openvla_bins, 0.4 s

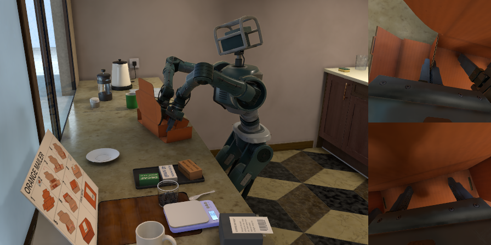R -177 23 1899, -41 91 11, -45 -31 84, 87. L -86 40 1796, -38 92 12, -48 -30 83, 3. Base. Camera 692, 0 -94 -34

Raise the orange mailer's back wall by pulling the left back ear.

154 79 139 150 136 85 191 128 128 128 128 128 128 10 128 128 128
